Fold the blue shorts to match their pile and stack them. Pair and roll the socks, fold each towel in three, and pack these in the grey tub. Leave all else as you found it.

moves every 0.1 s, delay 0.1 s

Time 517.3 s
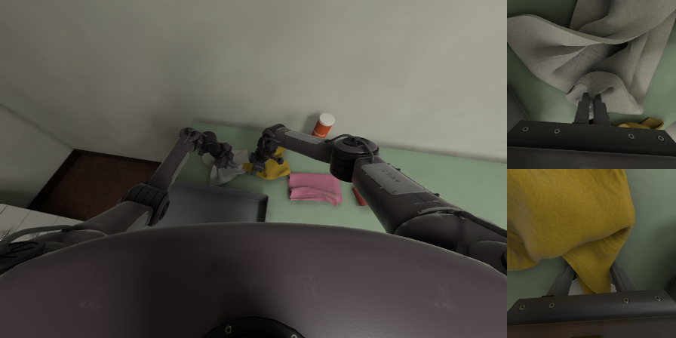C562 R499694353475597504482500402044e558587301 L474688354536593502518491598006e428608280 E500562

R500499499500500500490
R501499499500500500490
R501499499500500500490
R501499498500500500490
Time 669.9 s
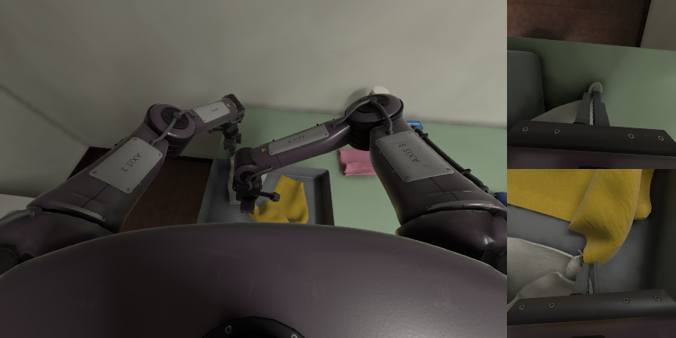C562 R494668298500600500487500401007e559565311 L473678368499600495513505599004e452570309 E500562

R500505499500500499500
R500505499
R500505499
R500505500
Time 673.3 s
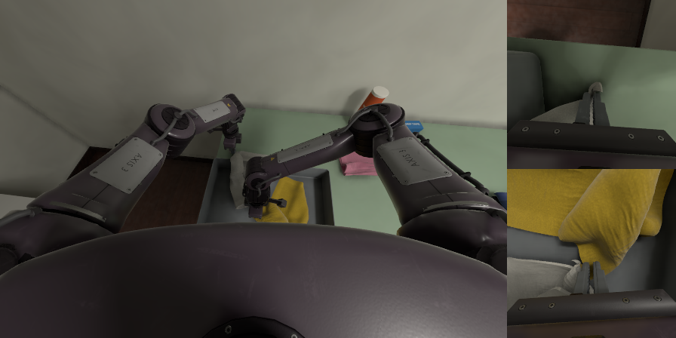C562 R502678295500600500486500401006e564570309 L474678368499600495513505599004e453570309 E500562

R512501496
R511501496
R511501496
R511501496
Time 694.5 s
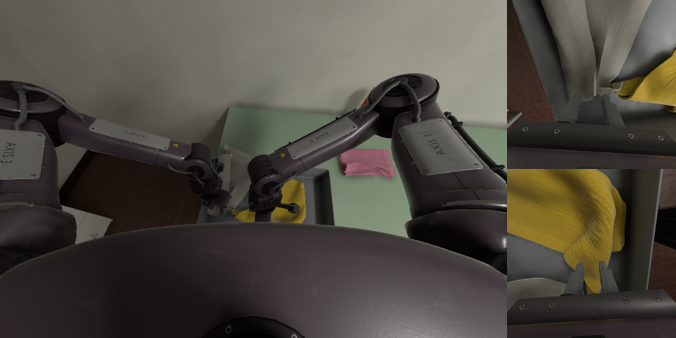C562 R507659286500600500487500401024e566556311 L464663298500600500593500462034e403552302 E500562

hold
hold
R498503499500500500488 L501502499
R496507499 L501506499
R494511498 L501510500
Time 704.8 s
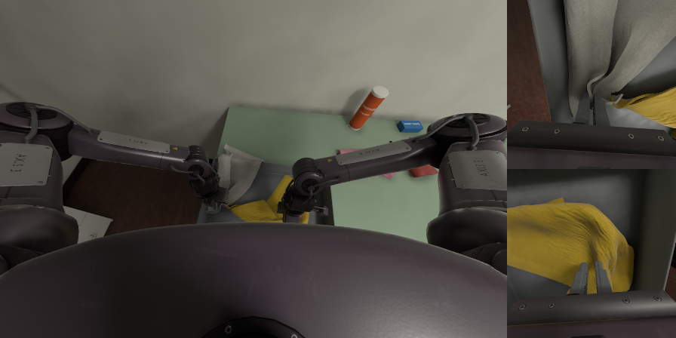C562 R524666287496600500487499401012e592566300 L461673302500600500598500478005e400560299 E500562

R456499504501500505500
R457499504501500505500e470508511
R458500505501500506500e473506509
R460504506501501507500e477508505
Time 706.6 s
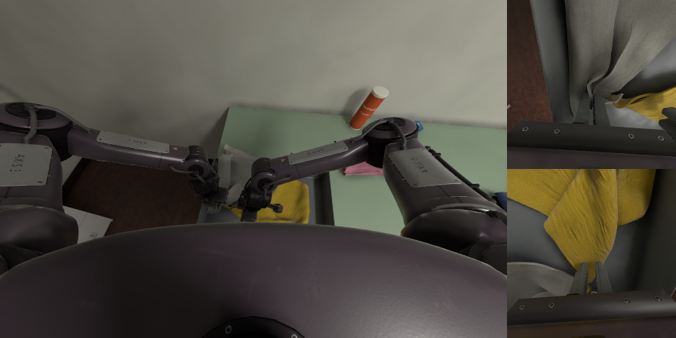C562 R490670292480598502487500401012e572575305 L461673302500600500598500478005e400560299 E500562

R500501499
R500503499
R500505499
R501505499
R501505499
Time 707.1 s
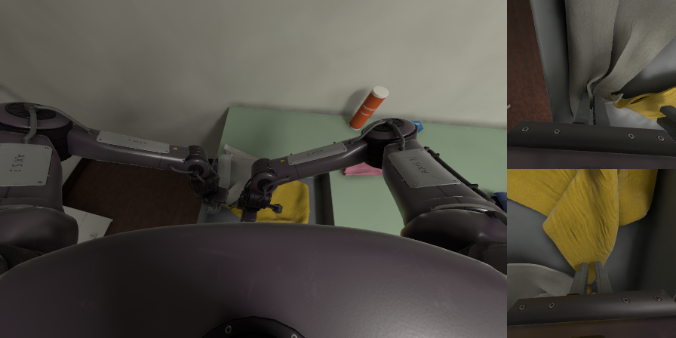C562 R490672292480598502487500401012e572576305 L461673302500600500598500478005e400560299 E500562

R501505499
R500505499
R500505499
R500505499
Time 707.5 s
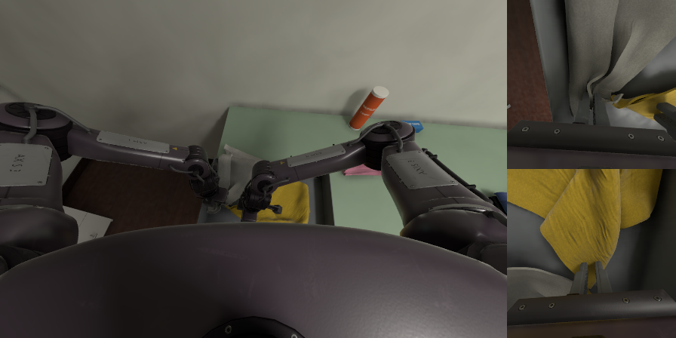C562 R490674292480598502487500401012e572577304 L461673302500600500598500478005e400560299 E500562

R500505499
R501505499
R501505499
R501506499
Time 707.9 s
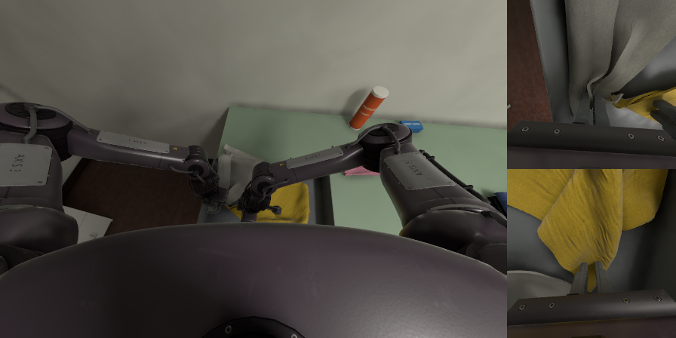C562 R490676292480598502487500401012e572579304 L461673302500600500598500478005e400560299 E500562

R500506499501500501500
R500505499
R501498499500500500500
R501498499
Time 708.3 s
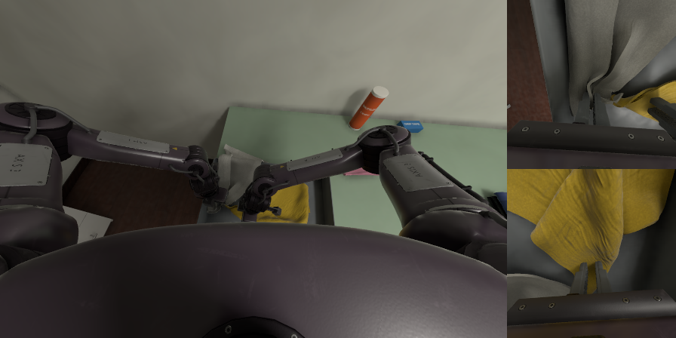C562 R490678292479598503487500401012e572579304 L460673302500600500598500478005e400560299 E500562

hold
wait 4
R500501499
hold
R500501499
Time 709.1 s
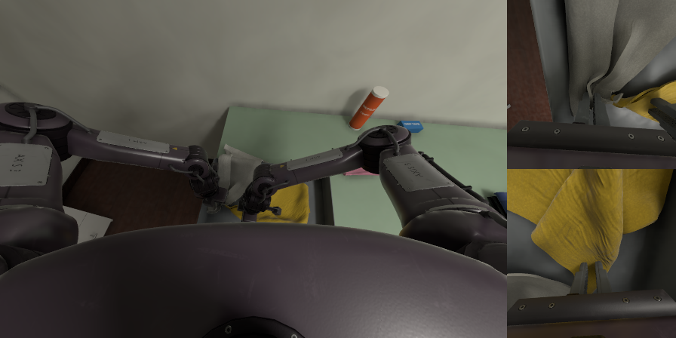C562 R490678292479598503487500401012e572579304 L461673302500600500598500478005e400560299 E500562

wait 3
R502501499
R505502499
R509502499
R513503498
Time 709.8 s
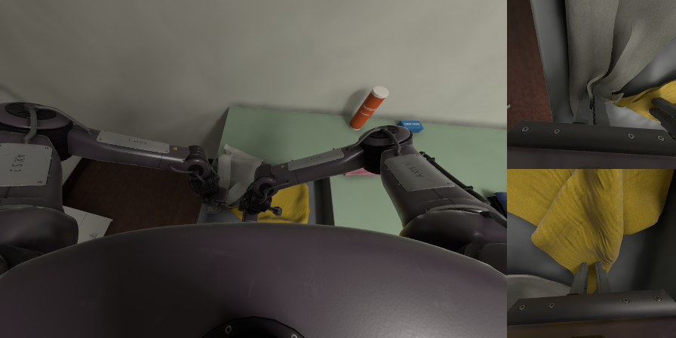C562 R492678292479598503487500401012e574579303 L461673302500600500598500478005e400560299 E500562

R515503498
R515504498
R515504498
R517505498
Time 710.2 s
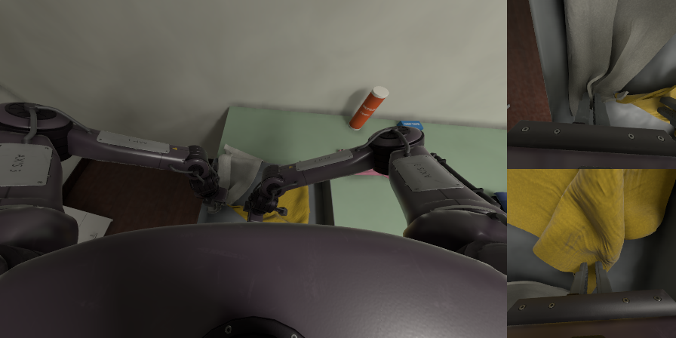C562 R496678291478598503487500401012e579578302 L461673302501600499598499478005e400560299 E500562

R517505498
R519505497
R519506497
R519506497
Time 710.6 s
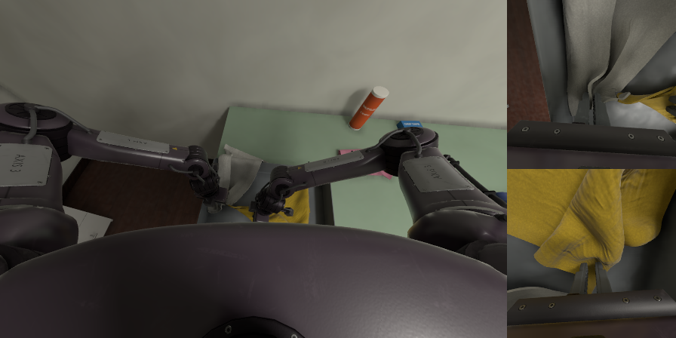C562 R501678291477597503487500401012e584577300 L461673302501600499598498478006e400560299 E500562

R520507497
R520507496
R521507496
R522507496
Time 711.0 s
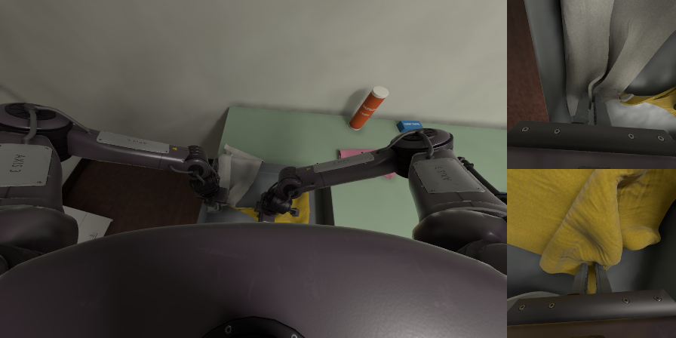C562 R506678291476597504487501401012e589576298 L462673302502600499598497478008e400560299 E500562

R521508496
R519508496
R516508496
hold
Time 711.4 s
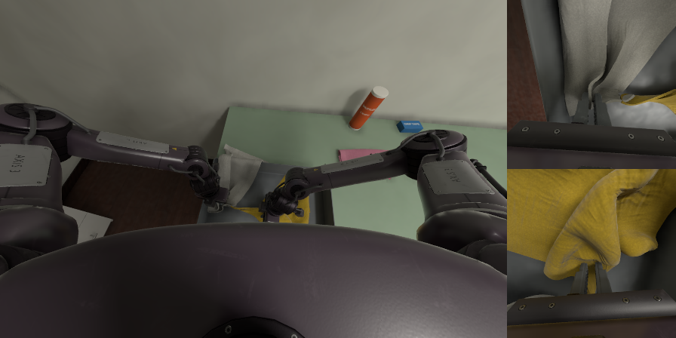C562 R509678291476597504487501401012e592575297 L462673302503600499598497478008e400560299 E500562

hold
hold
R508506497498500494500
R506503497498500493500
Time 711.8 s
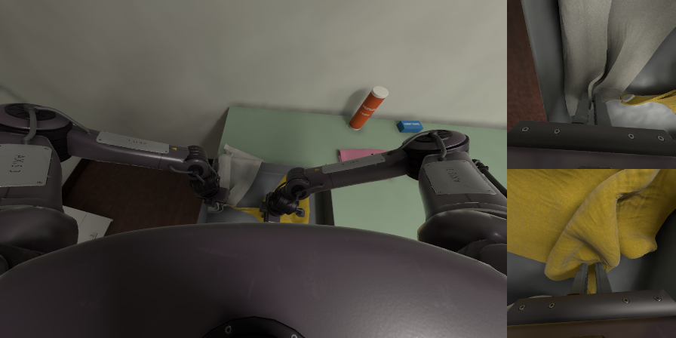C562 R509678291478597503487500401012e591575298 L462673302503600499598497478008e399560299 E500562

R502498498
R499493498499500496500
R497489499
R495486499
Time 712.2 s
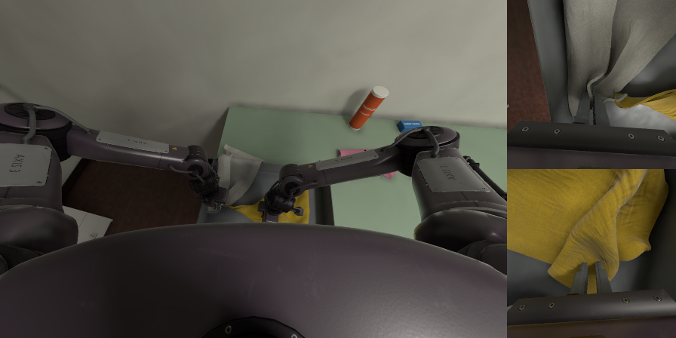C562 R509675290482598502487499401012e588574299 L461673302501600499598499478005e399560299 E500562

R496488499
R498491500
hold
hold
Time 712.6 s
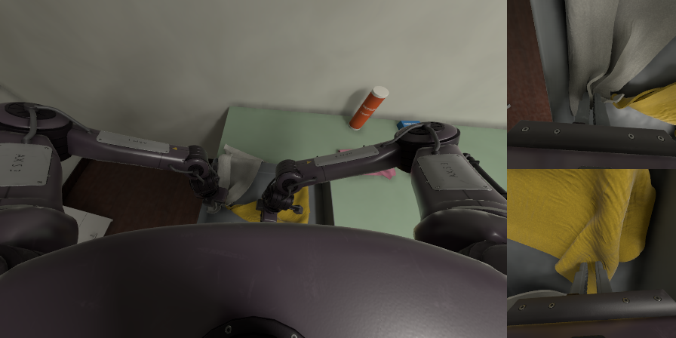C562 R507671291483598502487499401012e587573300 L460673302500600500598500478005e400560299 E500562

hold
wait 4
R496498498501500503540 L501496499
R492495498501500507540 L502492499
R489493497502500511540 L504489499
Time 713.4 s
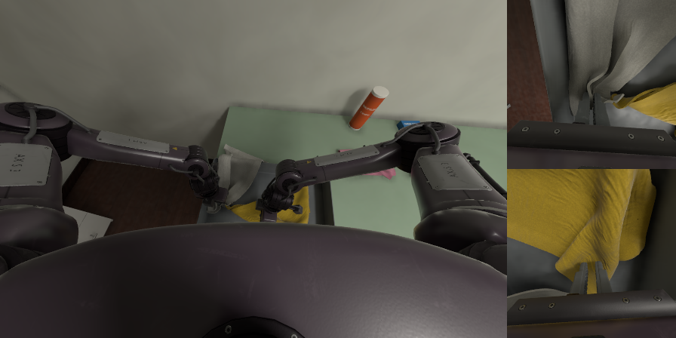C562 R506671290480598502487499401012e590573299 L461672302500600500598500478005e400559299 E500562

R487492497502500513540e519498489 L505486498
R486492497502500514540e519498488 L505485499
R485491498502500515531 L505485499
R485491497502500515500 L504486499
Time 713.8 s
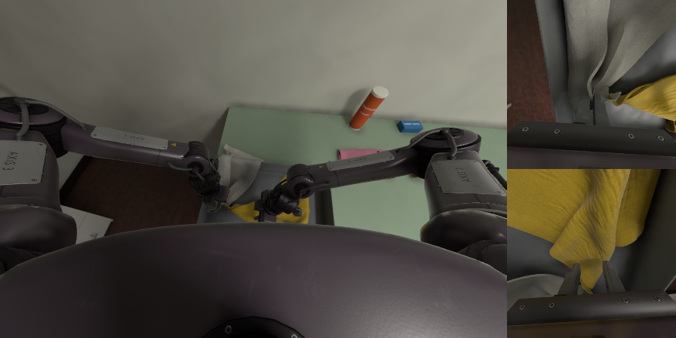C562 R500668290461592505487500401051e598573294 L462666302500600500598500478005e400556300 E500562

R486491497502500514500 L505486499
R489493497502500511500 L504488498
R492495499502500508500 L502492498
L500496499
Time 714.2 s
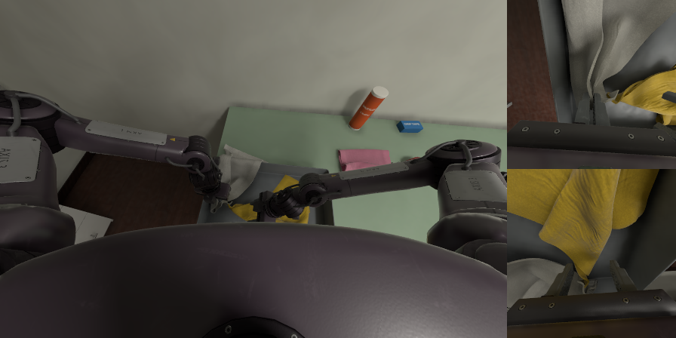C562 R495664289445583507487500401060e603575288 L464661302500600500598500478005e400554300 E500562

R499499499
hold
hold
hold
R499495500
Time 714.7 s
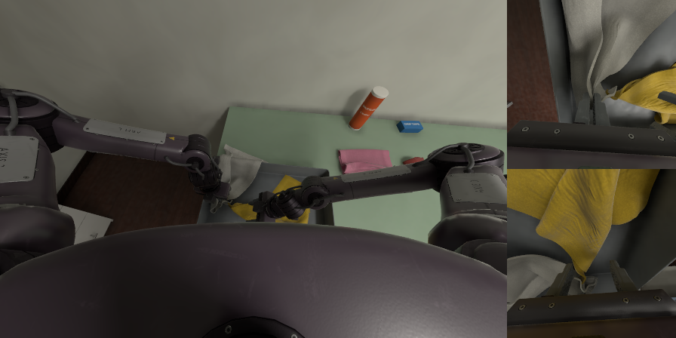C562 R494664289443582508487500401060e603575288 L464660302500600500598500478005e400554300 E500562

R498490502
R497485505
R496481506
R496480506e498488508
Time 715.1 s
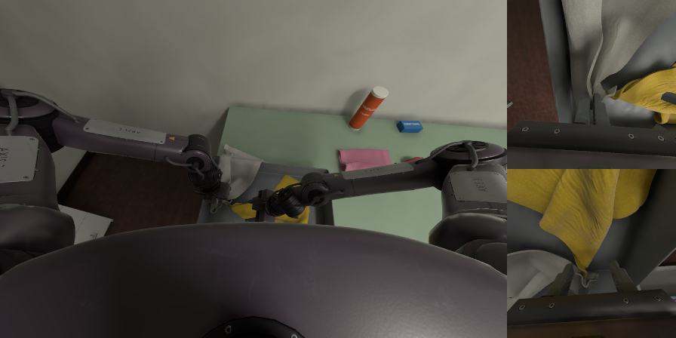C562 R493659291443582508487501401060e603572289 L464660302500600500598500478005e400554300 E500562

R495480506
R495480506
R496480506
R497484504499500501500
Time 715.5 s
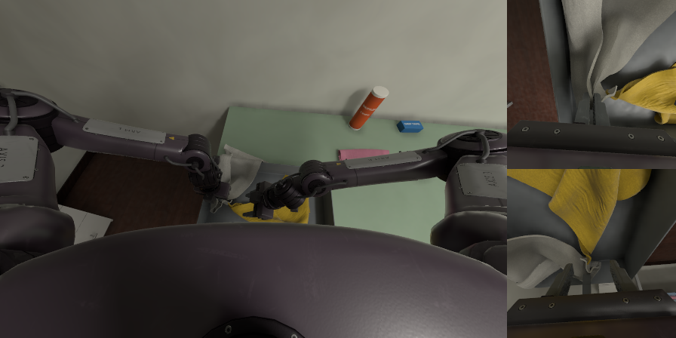C562 R491650294443582508487500401060e602567292 L464660302500600500598500478005e400554300 E500562

R498490502
R499495501500500500500
hold
hold
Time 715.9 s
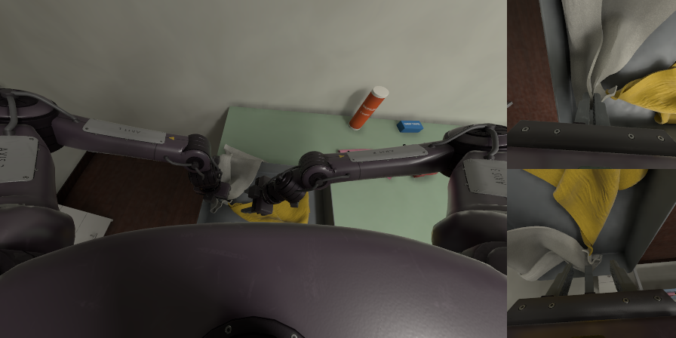C562 R490646295443582507487500401060e602566293 L464660302500600500598500478005e400554300 E500562

hold
R500505499500500499494
R499511498500500498500
R498516499500500497500
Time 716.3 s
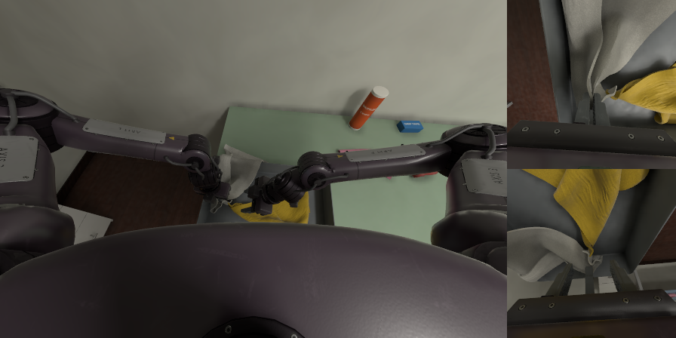C562 R490649295444583507487500401059e601567293 L464660302500600500598500478005e400554300 E500562

R497520499500500496500
R496521499500500496500e484509508
R496521499500500497500e486508507
R495520499500500498500e487509505
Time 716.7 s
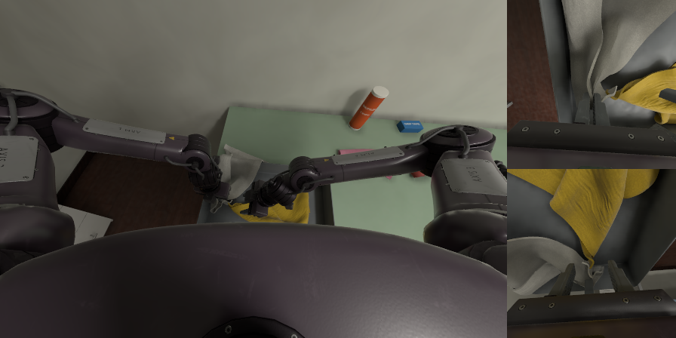C562 R489658295449586507487500401054e595571296 L464660302500600500598500478005e400554300 E500562

R495520499500500498500
R494519500
R493519500
R492519500
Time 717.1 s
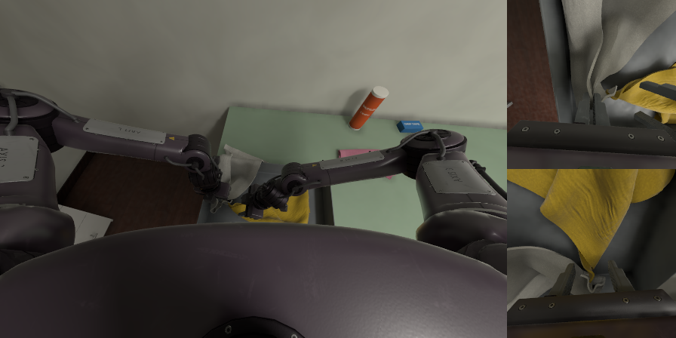C562 R486667295450586507487500401054e590576297 L464660302500600500598500478005e400554300 E500562

R491518500
R489517500
R489516500e484508504
R490513500e486506504
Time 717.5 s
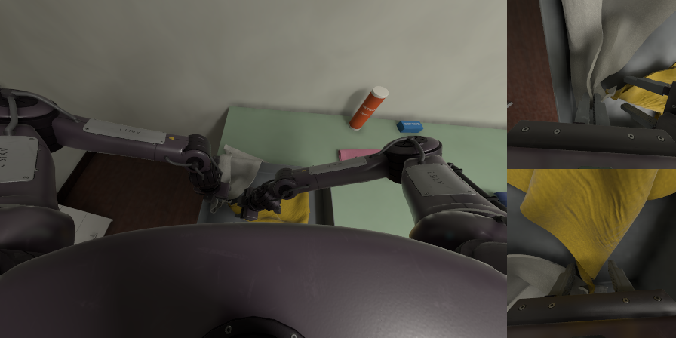C562 R481675296450586507487500401054e584581298 L464660302500600500598500478005e400554300 E500562

R493508501e490505502
Re495503500 L501499499
R500500499
hold
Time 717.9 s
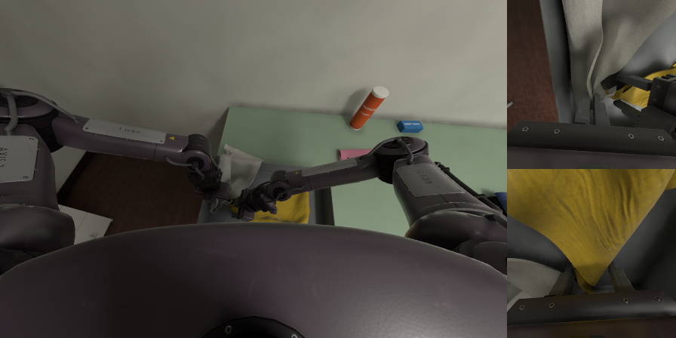C562 R479677296450586507487500401054e582583298 L464660302500600500598500478005e400554300 E500562

hold
hold
R500500499500500500460
R500499499500500500460
R500499499500500500460
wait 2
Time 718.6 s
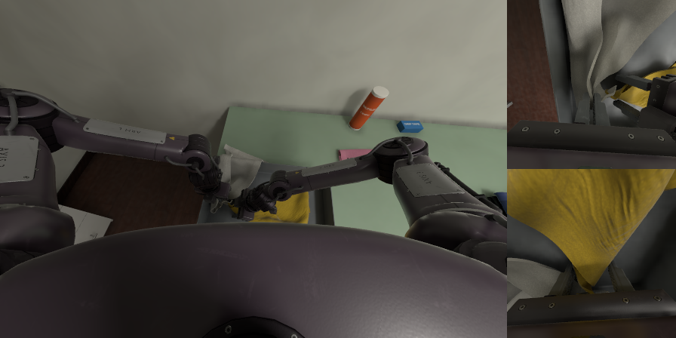C562 R479677296450586507487500401046e582583298 L464660302500600500598500478005e400554300 E500562

R501500499500500500490
R501500499500500500490
R501499499500500500490
R500499499500500500490
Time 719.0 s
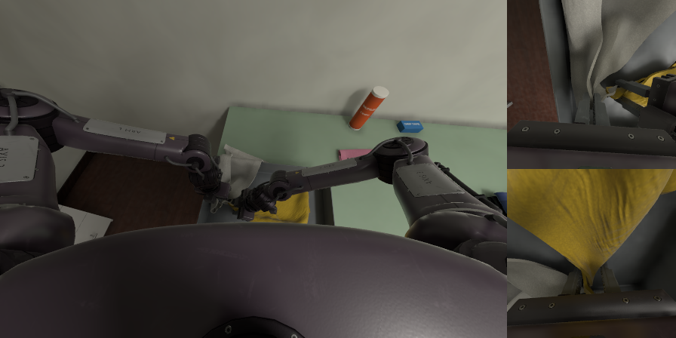C562 R479677296450587507487500401029e582583298 L464660302500600500598500478005e400554300 E500562

R500499499500500500490
R500500499500500500490
R500500499500500500492
R500499499500500500494
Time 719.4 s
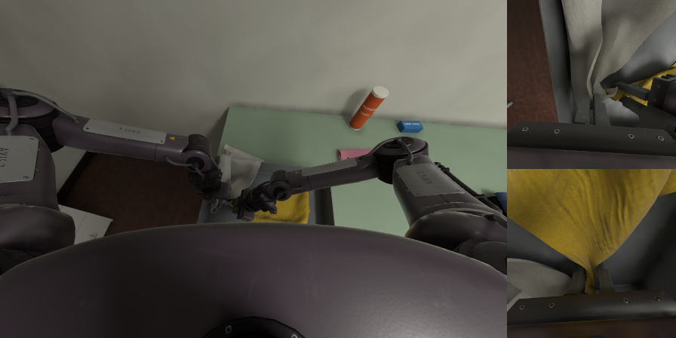C562 R479677296450587506487500401010e582583298 L464660302500600500598500478005e400554300 E500562

R501499499500500500495
hold
hold
hold
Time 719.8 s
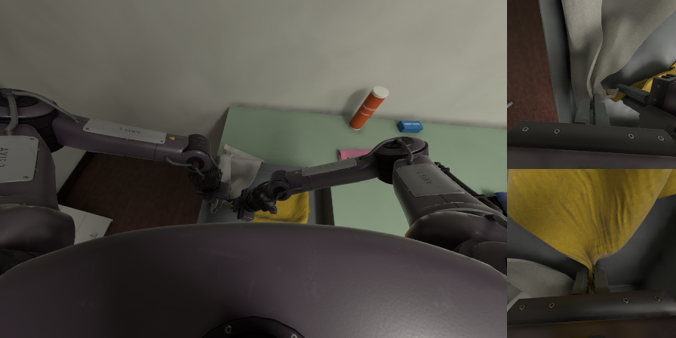C562 R479677296450587506487500401008e582583298 L464660302500600500598500478005e400554300 E500562

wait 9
L500499499501500500509
hold
hold
hold
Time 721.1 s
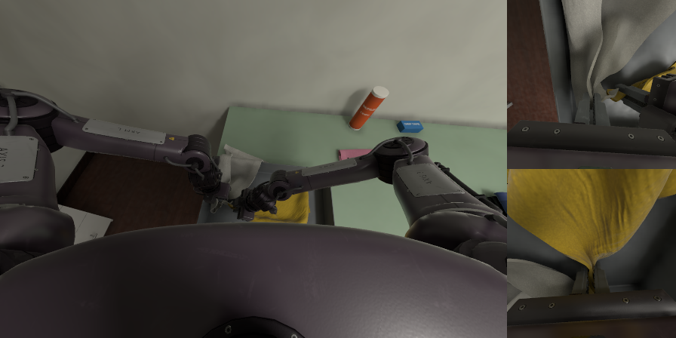C562 R479677296450587506487500401008e582583298 L464660302500600500598500478006e400554300 E500562

L501500499500500500509
hold
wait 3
R502499499
R504499499501500499500
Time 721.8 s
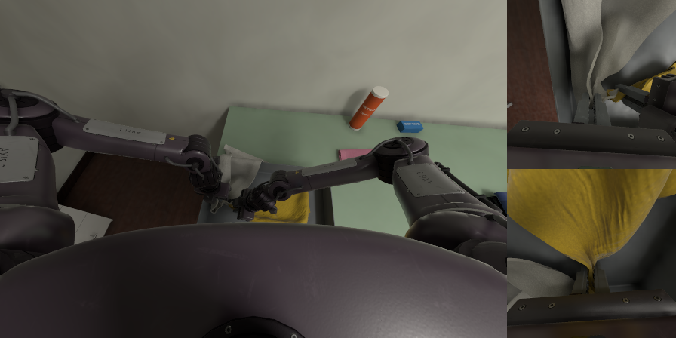C562 R480677296450587506487500401008e582583298 L464660302500600500598500478007e400554300 E500562

R505498499
R506498498500500499500
R506498499
R506498499500500499500
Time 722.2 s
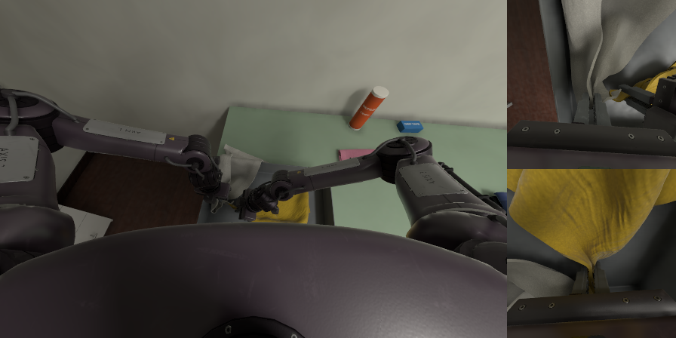C562 R482676296452587507487500401008e583582298 L464660302500600500598500478007e400554300 E500562

R506498499
R506498499500500499500
R506498498
R506498498500500499500
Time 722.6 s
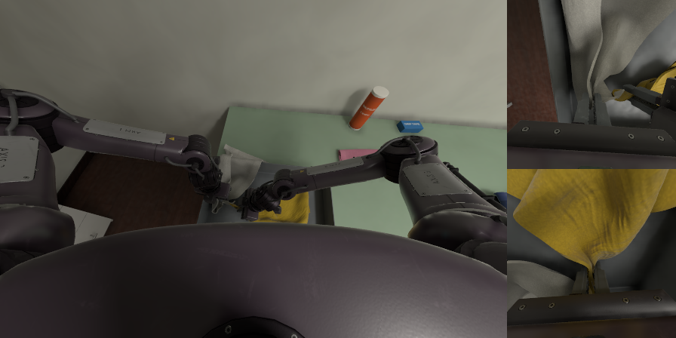C562 R484676296453588506487500401008e585581298 L464660302500600500598500478007e400554300 E500562

R506498499
R506498499500500499500
R507498498 L499499500500500500509
R507498498500500499500
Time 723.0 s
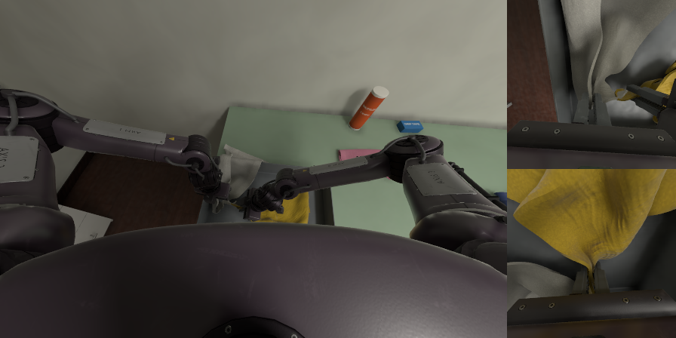C562 R486675295454588506487500401008e587580297 L465660302501600500598499478008e400554300 E500562

R506499498
R507499499500500498500
R508499499 L499499499500500501509
R507498499 L499499499500500501497
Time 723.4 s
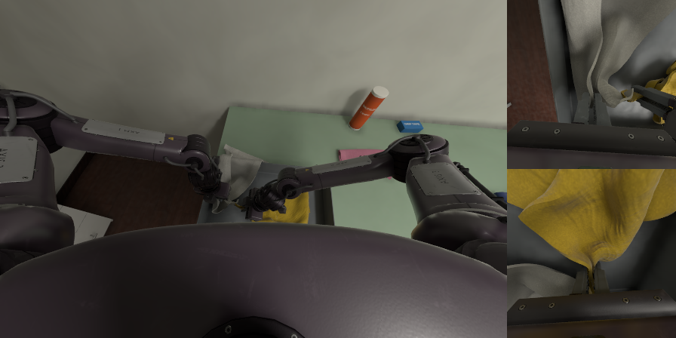C562 R489675295456589506487500401008e588579297 L464660302501600500598499478008e400554300 E500562

R505498498500500499500 L501499499
R504498498
R503498499
hold
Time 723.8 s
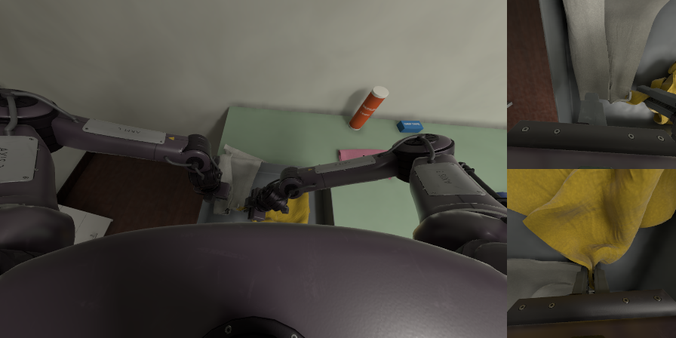C562 R491674295456590506487500401008e590578297 L464660302500600500598500478000e400554300 E500562

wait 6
L500500499500500500526
R500499499500500501500 L502502501500499500500
R500499499501500503500 L505504502500498500500
R501500499501500505500 L508507503500497500500
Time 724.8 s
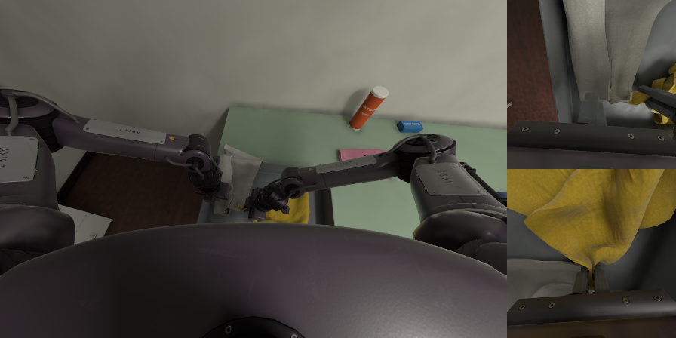C562 R491674295455589506487500401008e591578296 L465661302500600500598500479000e401555301 E500562

R501500499501500506500 L509509504500496500500
R501499499501500506500 L510510505501496500500
R500499499501500507500 L510510506501496500500
R500499499501500507500 L510510505500496500500
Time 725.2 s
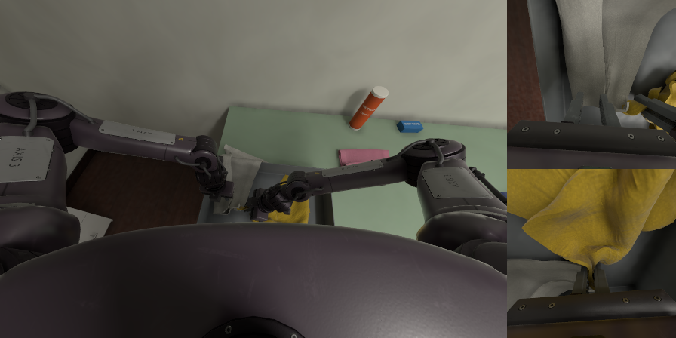C562 R491674295448585507487500401008e595579292 L469665304500600500599500485026e405558303 E500562

R500499499501499506500 L509509504500496500500
R500500499501500505500 L507507504500497500500
R500500499501500503500 L504505502500498500500
L502502500
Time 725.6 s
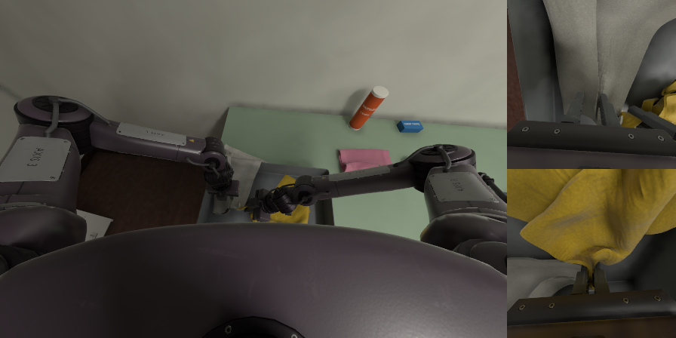C562 R491674295441580508487500401008e598579290 L472669307500600500599500490026e409561304 E500562

R500499500500500501500
hold
hold
hold
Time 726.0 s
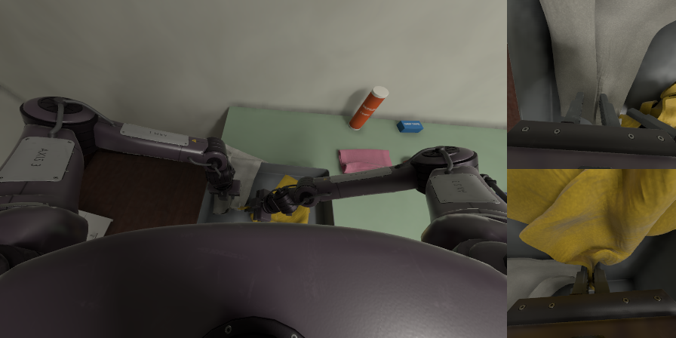C562 R491674295440580508487500401008e598579290 L473669307500600500600500490026e409561304 E500562

L500502499
L499504499
L499505498
L500505498
L500505498
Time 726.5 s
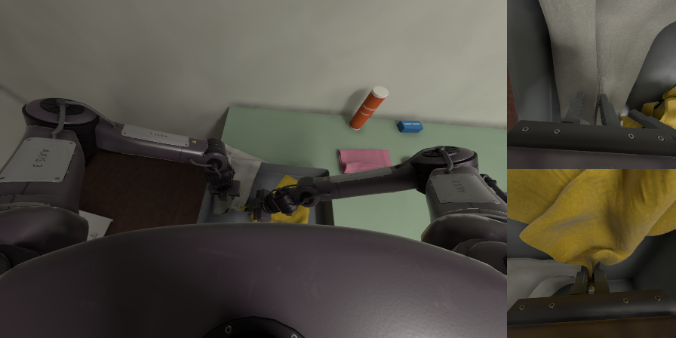C562 R491674295440580508487500401008e598579290 L472671307500600500600500490026e410563304 E500562

L500505498
L500505499
L500505499
L500505498
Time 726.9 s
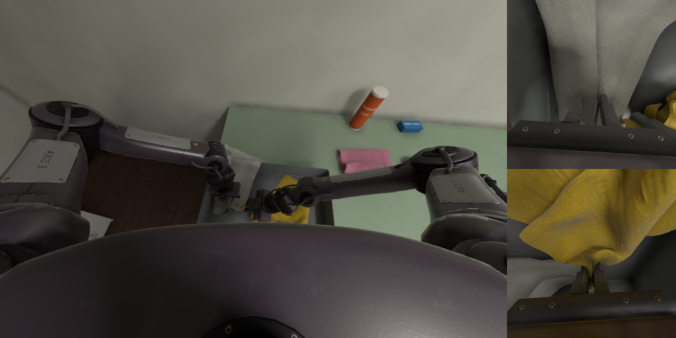C562 R491674295440580508487500401008e598579290 L472674307500600500600500490026e410564304 E500562

L500505498
L500505498
L499505499
L499505499
